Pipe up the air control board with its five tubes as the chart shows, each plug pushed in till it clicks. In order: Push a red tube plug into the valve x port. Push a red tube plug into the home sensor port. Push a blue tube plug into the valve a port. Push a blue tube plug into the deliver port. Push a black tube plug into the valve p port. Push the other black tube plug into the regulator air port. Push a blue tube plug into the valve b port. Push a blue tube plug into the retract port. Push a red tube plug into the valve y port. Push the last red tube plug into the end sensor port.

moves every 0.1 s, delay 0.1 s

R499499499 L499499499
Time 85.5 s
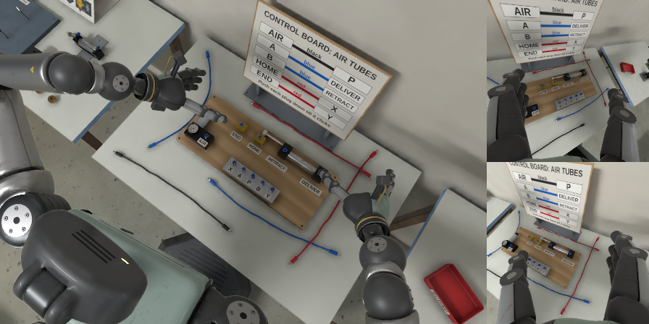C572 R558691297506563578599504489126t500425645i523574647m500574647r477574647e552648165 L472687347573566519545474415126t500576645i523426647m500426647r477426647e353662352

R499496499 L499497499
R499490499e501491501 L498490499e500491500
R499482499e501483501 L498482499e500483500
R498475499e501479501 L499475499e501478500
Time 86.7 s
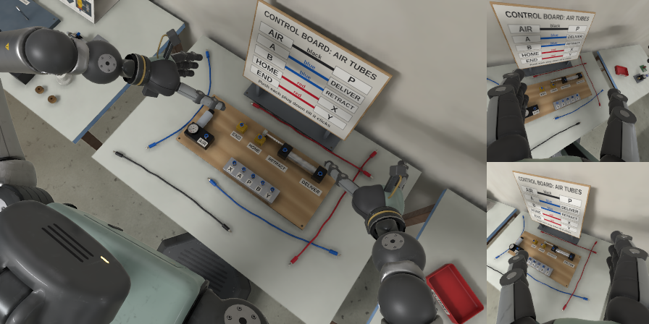C572 R558675296506563577599504489126t500425645i523574647m500574647r477574647e552631165 L472670347572566519545474415126t500576645i523426647m500426647r477426647e353646352

hold
hold
B501501498
B507504486
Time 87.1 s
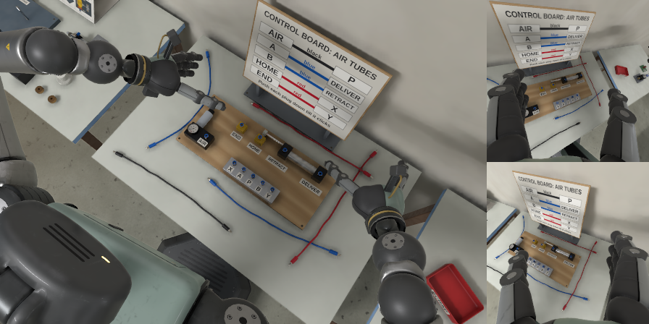C572 R558674296506563577599505489126t500425645i523574647m500574647r477574647e552631165 L472670347573566518545474415126t500576645i523426647m500426647r477426647e353646352

B516509468
B523514454
B525515452
B521512460
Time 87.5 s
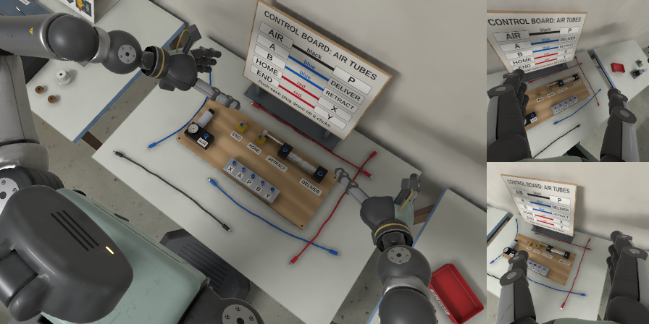C572 R565674290515563576597504477126t500425645i523574647m500574647r477574647e543631160 L486670351574566510535474410126t500576645i523426647m500426647r477426647e368646370

L498499500 B513507476
hold
hold
hold
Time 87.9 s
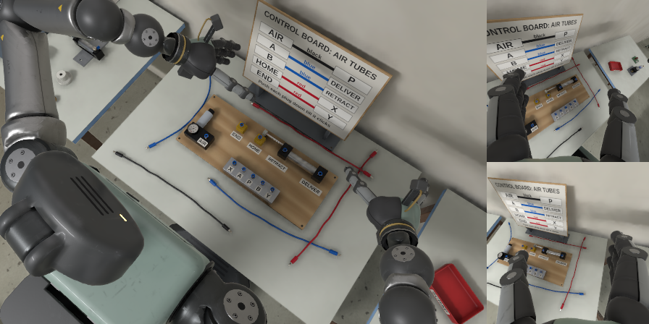C572 R567674289518563575596504473126t500425645i523574647m500574647r477574647e539631159 L490670353575566506531474408126t500576645i523426647m500426647r477426647e374645376

hold
hold
hold
hold
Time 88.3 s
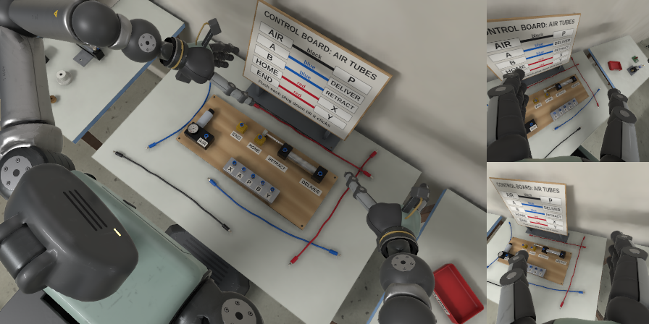C572 R567674288518563575596505473126t500425645i523574647m500574647r477574647e540631159 L491670352574566507531474408126t500576645i523426647m500426647r477426647e374646376

hold
hold
hold
Li500498499r500498499
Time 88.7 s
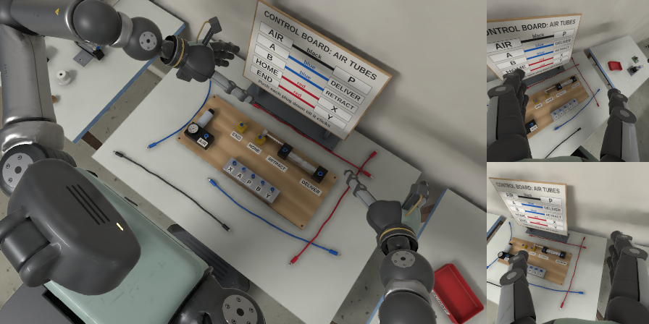C572 R567674288518563576596504473126t500425645i523574647m500574647r477574647e540631159 L490670352575566507531474408126t500576645i523426647m500426647r477426647e374646376

R500500501 Li500491496r500491496
Li500483491r500483491
L499500500i500481489r500481489
Li500480487r500480487
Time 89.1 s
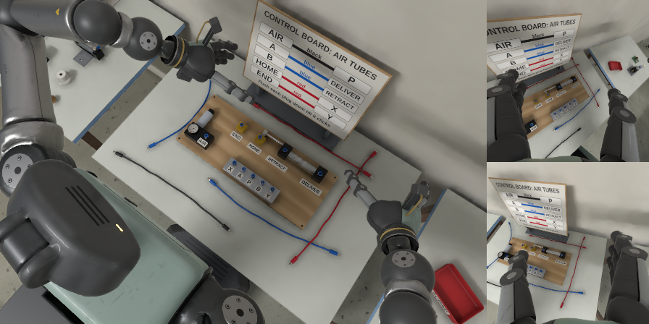C572 R567674289518563575596505473126t500425645i523574647m500574647r477574647e540631159 L491670352575566507531474408126t500576645i523412640m500426647r477412640e374646376

Li500485490r500485490
hold
hold
Li500499499r500499499
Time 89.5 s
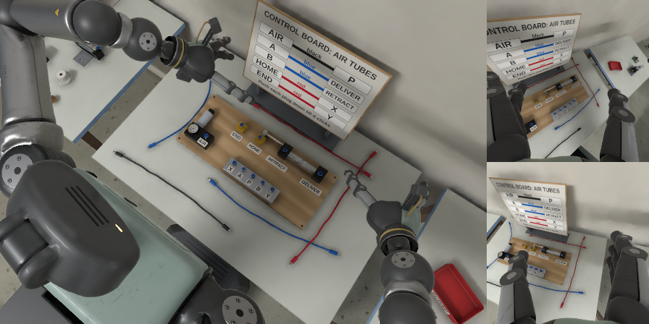C572 R567674288518563575596504473126t500425645i523574647m500574647r477574647e540631159 L490670352575566507531474408126t500576645i523399630m500426647r477399630e374646376

Ri500502499r500502499
Ri500510496r500510496
Ri500517491r500517491 Li500498498r500498498
Ri500516491r500516491
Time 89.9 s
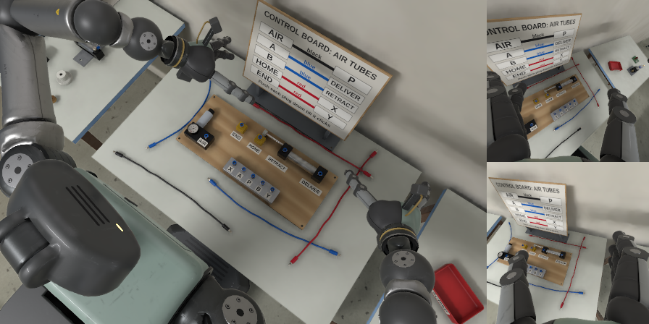C572 R567674288518563575596505473126t500425645i523582643m500574647r477582643e540631159 L491670352575566507531474408126t500576645i523399631m500426647r477399631e374646376

Ri500516490r500516490
Ri500515489r500515489
hold
hold
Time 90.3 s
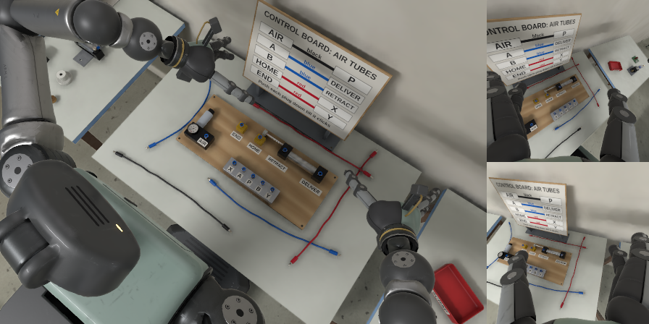C572 R567674288518563575596504473126t500424645i523600632m500574647r477600632e540631159 L491670352575566507531474408126t500576645i523399631m500426647r477399631e374646376

hold
R500504500t500504500m500497500 L496502502t500497500i500498498m500504500r500498498
R502509501500501501500t500507500m500493500 L493505505t500493500m500507500
R506518502500504504500t500510500m500490500 L488511510t500490500m500510500
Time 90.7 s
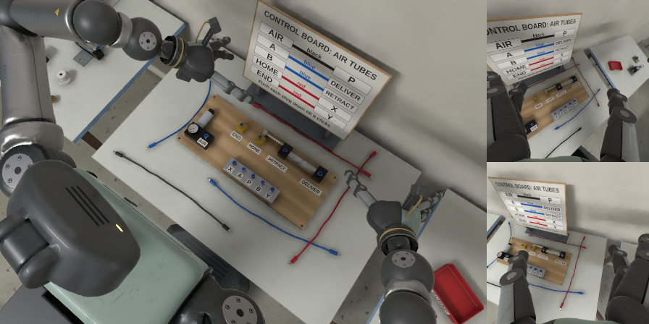C572 R568677289519563575596506471122t500429645i523602629m500569647r477602629e541632160 L489672354575566507531474408122t500571645i523399631m500431647r477399631e372647376

R510526504500509509500t500511500m500490500 L482517515t500489500i500498498m500510500r500498498
R511529505500515515500t500510500m500490500 L476525522499498501500t500490500m500511500
R510527504501520519500t500508500m500489500 L471530527497494502500t500492500m500511500
R509524504501523520500t500506499m500489499 L467534530494487504500t500494500m500511500
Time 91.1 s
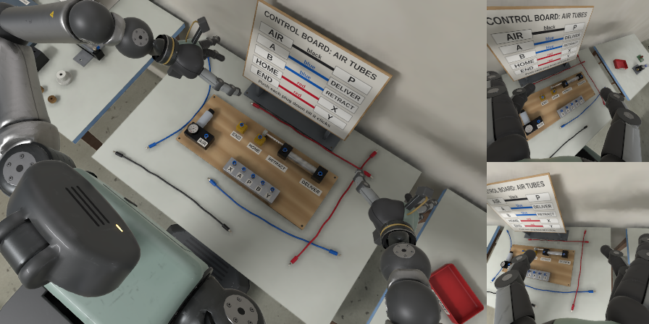C572 R573688291520567572585524453101t500439646i523602629m500558647r477602629e548637164 L480682362573568508535473410100t500561646i523400631m500443647r477400631e359654372

R508523503501524521500t500505499m500489499 L465536531491479506500t500494500m500511500
R508522502502524520500t500506499m500490499 L465537531491475507500t500494499m500511498
R509522502502524519500t500507500m500489495 L466538531491473507500t500493499m500511494
R509522503502525519500t500508500m500489491 L465538530491472506500t500492499m500511489
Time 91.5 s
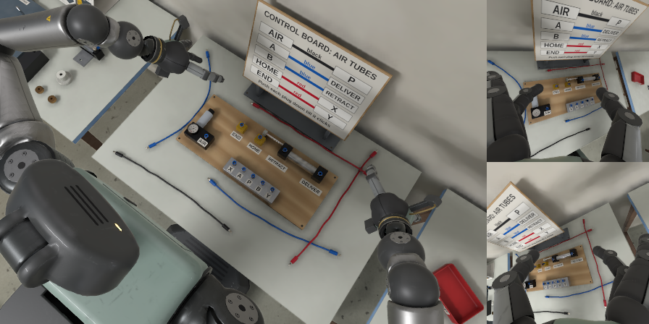C572 R578700292524573564547549427078t500446645i523602629m500542644r477602629e556649171 L463700379559577524570466437077t500553645i523400631m500459643r477400631e350658369

R508521503502525519500t500509500m500489487 L465537528493472505500t500491500m500511487
R508522502502525518500t500509497m500490489 L465538527494472504500t500491497m500510489
R508522503502526517500t500509494m500490493e511534526 L463539526495471503500t500491494m500510494e494505497
R507521503503527516500t500509491m500489497e508515521 L461539524496471502500t500491490m500511497e492505495
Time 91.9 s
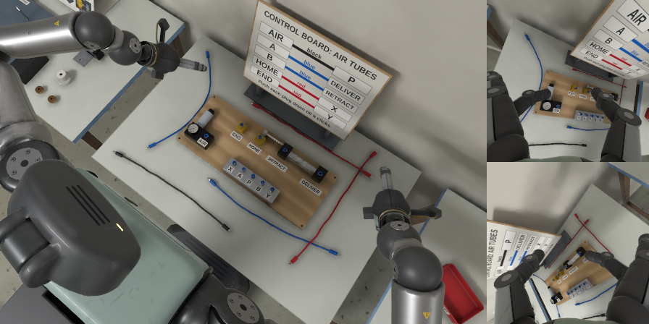C572 R582709294527577558507558419058t500455643i523602629m500531632r477602629e563670181 L450716389543582536589466470057t500544643i523400631m500470631r477400631e346661366

R507520503503527516500t500509489m500490499e507509517 L460537522498471501500t500491488m500510499
R508522503503527516500t500510488m500490499e507508518 L457536520499471501500t500490489m500510500
R509521504504527515500t500510492m500494500e506509518 L455529519500471500500t500490492m500505500
R509521504504527514500t500508496m500495500e505509518 L452520518501472499500t500492496m500505500
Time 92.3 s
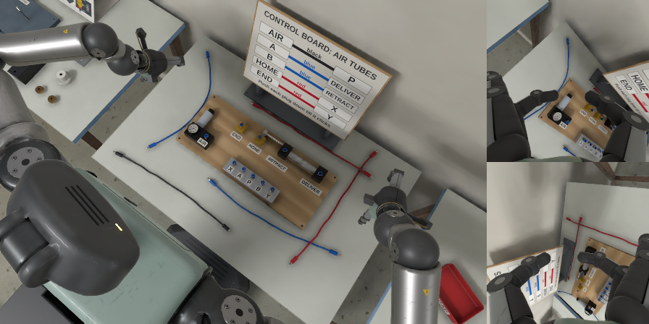C572 R586719296530582549456558431032t500469629i523602629m500519631r477602629e565673188 L429732400521584551593467516032t500531629i523400631m500481631r477400631e341664363

R508521504504527514500t500507499m500497500e505506518 L451510515502475499500t500493499
R508522504504528513500t500506500e506504518 L454503512502480499500t500494501m500502500
R509521504504529512500t500507501e506505519 L461499509501487499500t500493501
R509520504505529512500t500505500e505505518 L472497507501493500500
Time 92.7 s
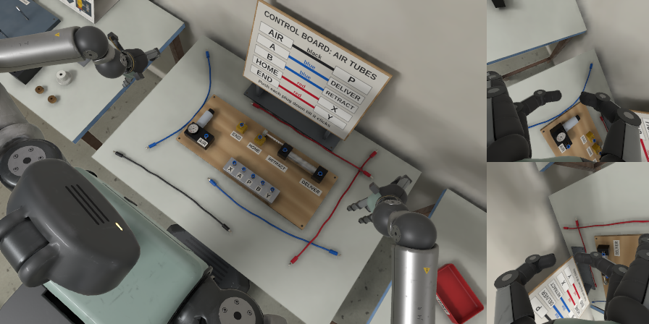C572 R590728298533585542425550457024t500475629i523602629m500517631r477602629e568675195 L412734406509582556585465538024t500525629i523400631m500483631r477400631e333663356

R509521504505529512500t500505500e504505519 L481498505t500495500
R509522504505529510500t500505500e503508520 L491499502t500495500
R508522505505529510500t500501499m500498499e503507521 Lt500499499i500498498m500503499r500498498
R508522505506529509500t500503498i500497503m500493497r500497503e503505520 Lt500497497i500500499m500508496r500500499
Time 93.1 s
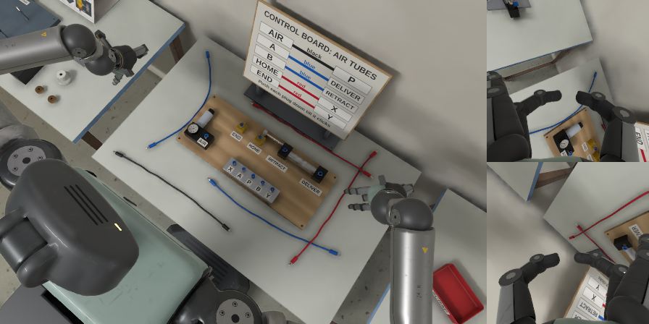C572 R594738300535588533407538498019t500480629i523602629m500516631r477602629e569677203 L407733407508582557585465540019t500520629i523400632m500484631r477400632e330661353

R509521506506530508500t500502500i500501500m500501500r500501500e503505521 Lt500498499i500497498m500499500r500497498
R507521507506530508500t500503499i500499501m500497499r500499501e502506524 Li500496496m500498501r500496496
R506520508506530508500t500501501i500501499m500503502r500501499e501508525 Lt500499501i500496496r500496496
R506520508506530507500i500501499m500502501r500501499e500509526 Li500496496m500498501r500496496
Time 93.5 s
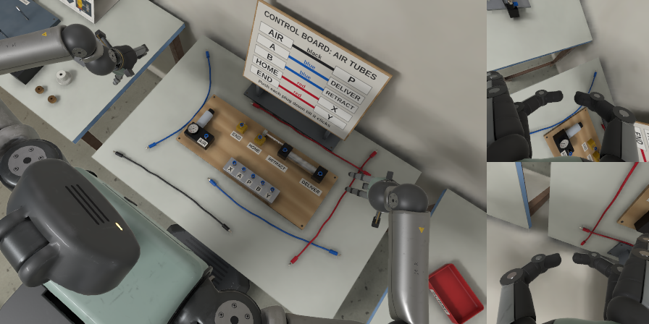C572 R597748303537590525413524542015t500482629i523600631m500514630r477600631e570680212 L407733407508582557585465540016t500518628i523401632m500484630r477401632e330662353

R505521509506530506500e500506528 Li500498498r500498498
R504520511507530505500e499506529
R504519514507531504500e497510531
R502519515507531504500e496508533 Li500498498r500498498
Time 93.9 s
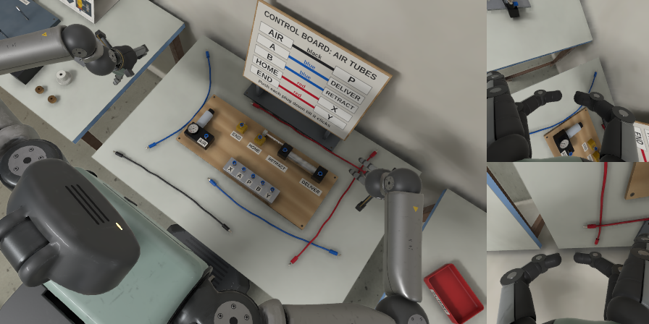C572 R600757308539591516439512579017t500481629i523601631m500516631r477601631e570683224 L407733407508582557585465540017t500518629i523402633m500484631r477402633e330662353

R500517516507530503500e495505535
R499514517507530502500e493506536
R497514519507530502500 Li500498498r500498498
R496513520507530501500
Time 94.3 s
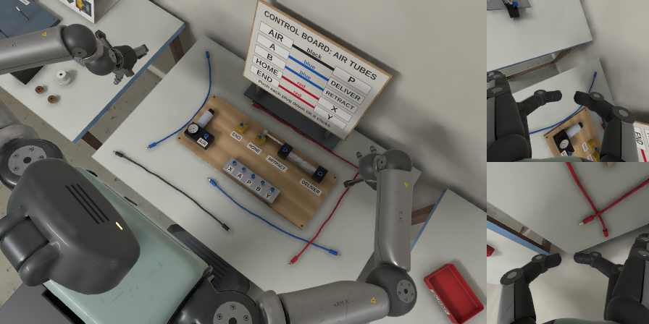C572 R600765317540591505486500599017t500481629i523601630m500516631r477601630e567686239 L407733407508582557585465540017t500518629i523404635m500484631r477404635e330662353

R496513520507531500500
R496515520508530500500
R496518520508529499500
R499524516506524499500
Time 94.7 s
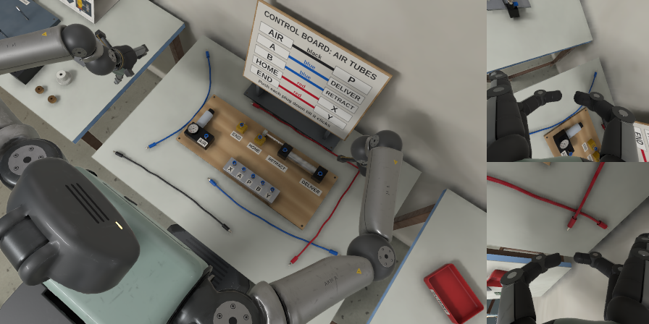C572 R598771326541591498526491596017t500481629i523601630m500516631r477601630e559691256 L407733407508582557585465540017t500518629i523405635m500484631r477405635e330662353

R501528511504517499500
R503525504503510499500
R503518500
R502509498
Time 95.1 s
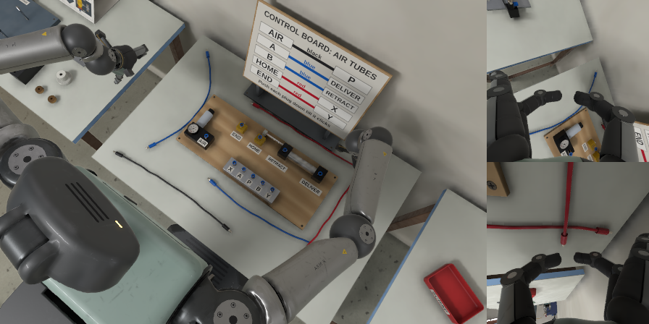C572 R600783329541591494542487590017t500481629i523601630m500516631r477601630e554694263 L407733407508582557585465540017t500518629i523405635m500484631r477405635e330662353

hold
R500499498
hold
hold
hold
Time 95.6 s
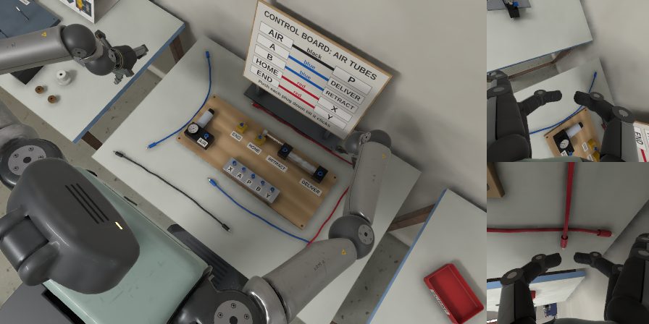C572 R600783329541591494542487590017t500481629i523601630m500516631r477601630e554695263 L407733407508582557585465540017t500518629i523405635m500484631r477405635e330662353

hold
R500498497 L500498497
hold
hold
hold
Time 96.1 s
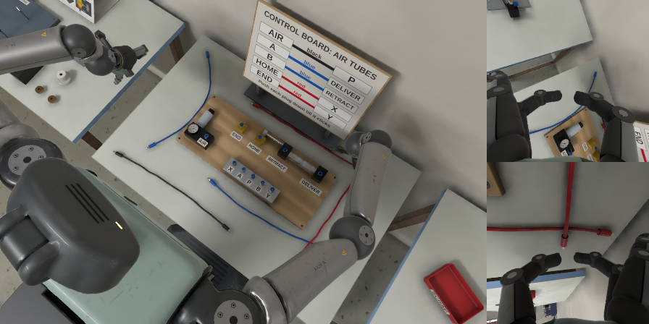C572 R600783328541591494542487590017t500481629i523601630m500516631r477601630e554695262 L407733407508582557585465540017t500518629i523405635m500484631r477405635e330662353

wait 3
R501509498500499500500
R503518497
R504521497500499499500
R504517498
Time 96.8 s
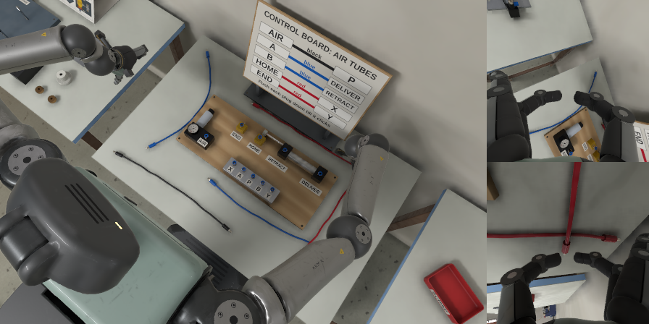C572 R601789328542591494541487590017t500481629i523601630m500516631r477601630e552697263 L407733407508582557585465540017t500518629i523405635m500484631r477405635e330662353

R502513498
R501509498
R501504497
hold
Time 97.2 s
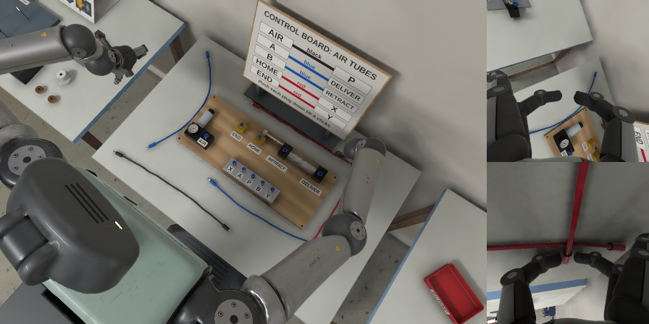C572 R602793328542590495540486591016t500483628i523601630m500516631r477601630e551698264 L406733407508582557585465540017t500518629i523405635m500484631r477405635e330661353

hold
hold
Rt500502501m500496500
Rt500504501m500495500
Rm500495500
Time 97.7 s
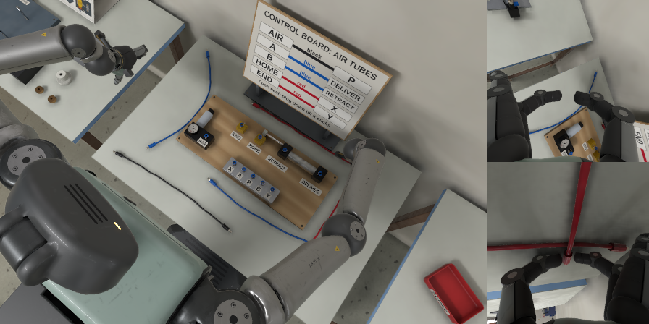C572 R602793328542591495540487591014t500483628i523601630m500515631r477601630e551698264 L406733407508582557585465540017t500518629i523405635m500484631r477405635e330662353

Rt500503501m500495500
Rt500501500i500501499m500495497r500501499
Rt500505497i500498501m500487492r500498501
Rt500511493i500495504m500480485r500495504
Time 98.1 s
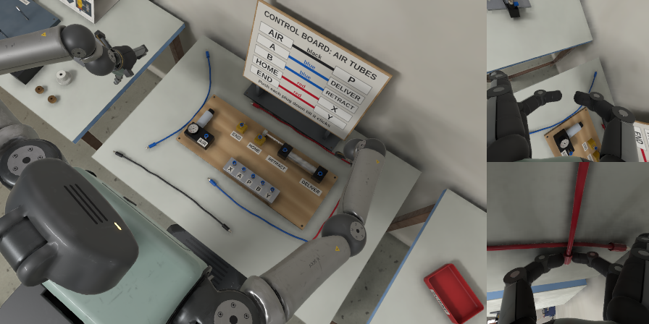C572 R602793328542591495540486591009t500486628i523601631m500512631r477601631e551698264 L406733407508582557585465540017t500518629i523405635m500484631r477405635e330662353

Rt500512492i500493505m500480485r500493505
Rt500513492i500494504m500479487r500494504
Ri500496503r500496502
R500501498t500513492
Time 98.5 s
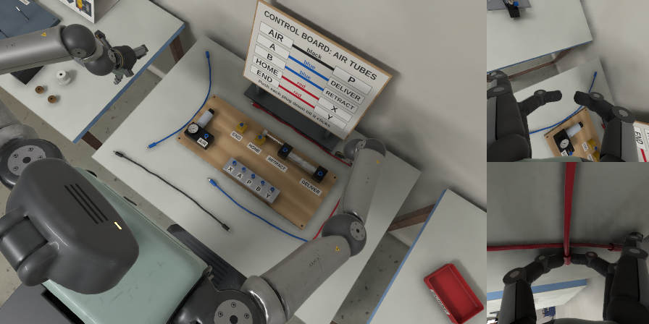C572 R602793328542590495540486590007t500486628i523592638m500510629r477589640e551698264 L407733407508582557585465540017t500518629i523405635m500484631r477405635e330662353

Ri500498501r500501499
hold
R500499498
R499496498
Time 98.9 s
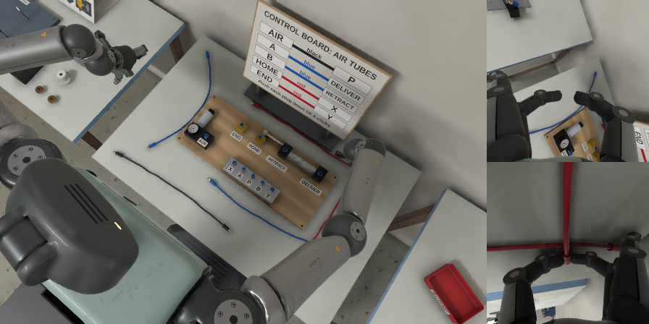C572 R602793328542590495540486590006t500486628i523590639m500510630r477584643e551698264 L406733407508582557585465540017t500518629i523405635m500484631r477405635e330662353

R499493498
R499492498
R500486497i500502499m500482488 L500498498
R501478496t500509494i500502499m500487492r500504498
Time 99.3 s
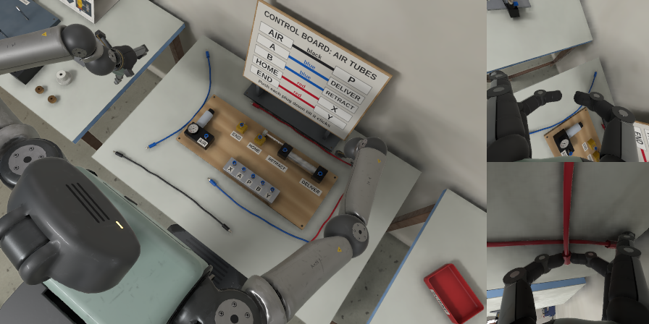C572 R602789328542590495540486590006t500486628i523585643m500510630r477584643e552697263 L407733407508582557585465540017t500518629i523405635m500484631r477405635e330662353

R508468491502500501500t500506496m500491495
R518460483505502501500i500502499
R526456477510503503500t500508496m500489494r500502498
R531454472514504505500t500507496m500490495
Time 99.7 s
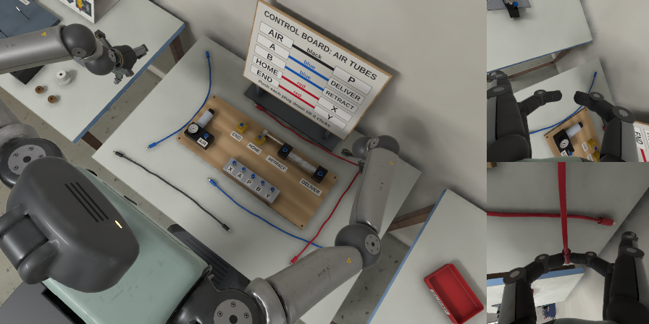C572 R607776324541591499542482589006t500486628i523587641m500510630r477587641e561692250 L407733407508582556585465540017t500518629i523405635m500484631r477405635e330662353

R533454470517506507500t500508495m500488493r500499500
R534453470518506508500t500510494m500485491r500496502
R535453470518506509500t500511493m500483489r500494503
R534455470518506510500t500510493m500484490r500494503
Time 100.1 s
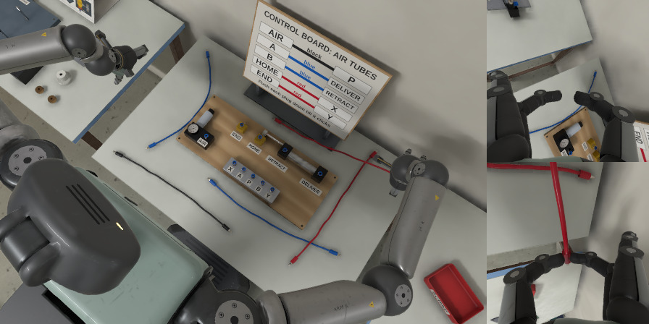C572 R621756312533592519551465579006t500486628i523587641m500510630r477585642e569685228 L407733407508582557585465540017t500518629i523405635m500484631r477405635e330662353

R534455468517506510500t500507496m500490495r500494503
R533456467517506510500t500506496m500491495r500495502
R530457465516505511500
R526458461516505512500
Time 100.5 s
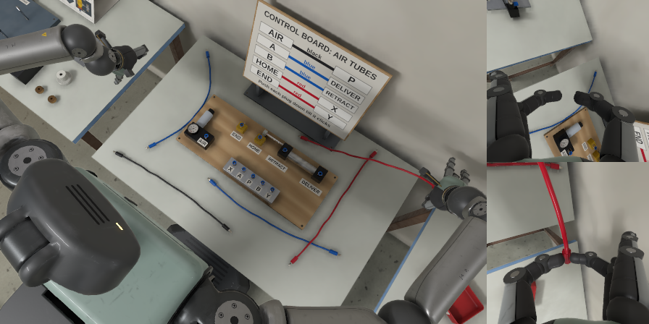C572 R636737298522589540564456563006t500486628i523587641m500510631r477578645e571677215 L407733407508582557585465540017t500518629i523405635m500484631r477405635e330662353

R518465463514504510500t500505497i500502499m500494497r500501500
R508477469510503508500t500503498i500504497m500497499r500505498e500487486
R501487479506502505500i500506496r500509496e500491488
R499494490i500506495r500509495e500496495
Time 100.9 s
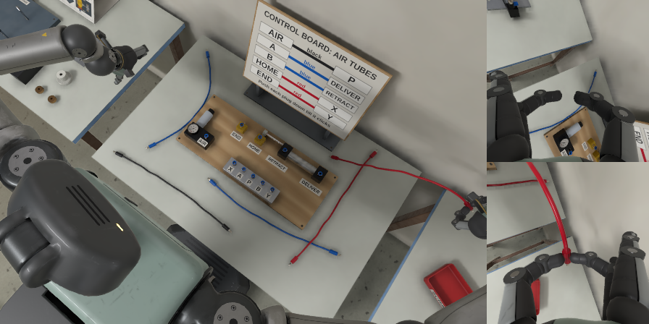C572 R643724284512582555573455551007t500486628i523589640m500511631r477580644e571671208 L407733407508582557585465540017t500518629i523405635m500484631r477405635e330662353

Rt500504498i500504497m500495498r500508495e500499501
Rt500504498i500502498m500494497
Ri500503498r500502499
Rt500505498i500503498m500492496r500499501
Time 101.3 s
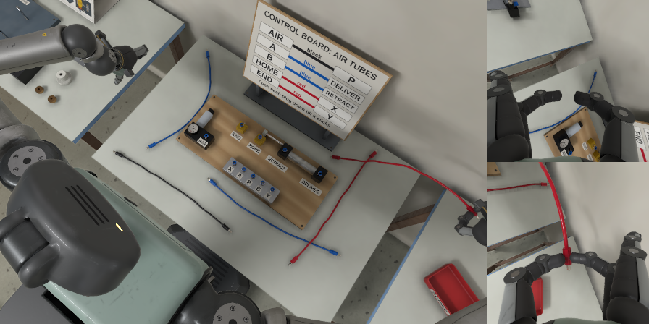C572 R643723283512582556574455550006t500487628i523591639m500511631r477589639e571671207 L407733407508582557585465540017t500518629i523405635m500484631r477405635e330662353

Rt500505497i500502498r500497502
Rt500506497i500500499m500490495r500496502
Ri500499501m500489494r500496502
Rt500507496i500494504r500495502
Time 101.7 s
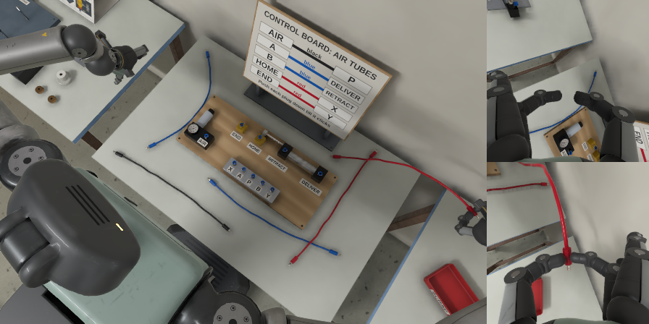C572 R643723283512582556574455550006t500487628i523592638m500511632r477586641e571671207 L407733407508582557585465540017t500518629i523405635m500484631r477405635e330662353

Ri500493504m500488493r500495503
Ri500497502r500495503
hold
hold
